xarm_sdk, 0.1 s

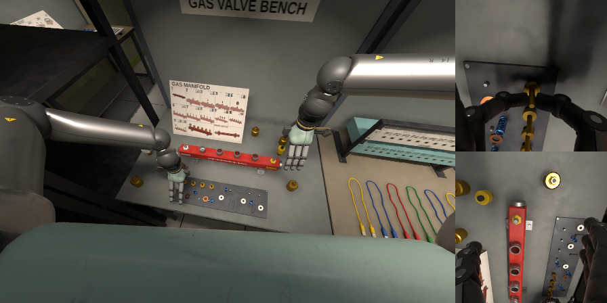R 470 -224 238, 0 0 -100, -100 -2 0, 126, tips 0 -75 145, 23 74 147, 0 74 147, -23 74 147. L 403 228 31, 0 -1 -100, 99 -13 0, 5, tips 0 13 129, 23 -99 133, 0 -10 131, -23 -103 129. Base. Head 2 57. Camera 125 3 747, 54 2 -84, 4 -100 0
right.set_servo_cartesian([469.9, -223.7, 237.7, 180.0, 0.1, -89.1])
right.set_gripper_position(850)
right.move_thumb(0.0, -75.3, 145.1)
right.move_index(23.0, 73.7, 146.7)
right.move_middle(0.0, 73.7, 146.7)
right.move_ring(-23.0, 73.7, 146.7)
left.set_servo_cartesian([403.0, 228.5, 31.3, -180.0, 0.6, 82.3])
left.set_gripper_position(35)
left.move_thumb(0.0, 13.2, 129.2)
left.move_index(23.0, -98.5, 132.8)
left.move_middle(0.0, -9.8, 130.9)
left.move_ring(-23.0, -102.5, 129.1)
base.move(0.0, 0.0, 0.0)
head.move(2.5, 57.0)

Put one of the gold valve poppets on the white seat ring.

right.set_servo_cartesian([469.8, -223.5, 237.8, 180.0, 0.1, -89.1])
right.move_index(23.0, 73.6, 146.8)
right.move_middle(0.0, 73.6, 146.8)
right.move_ring(-23.0, 73.6, 146.8)
left.set_gripper_position(27)
left.move_thumb(0.0, 12.7, 128.4)
left.move_index(23.0, -101.4, 130.0)
left.move_middle(0.0, -7.8, 128.9)
left.move_ring(-23.0, -100.6, 130.5)
base.move(0.1, 0.0, 0.0)
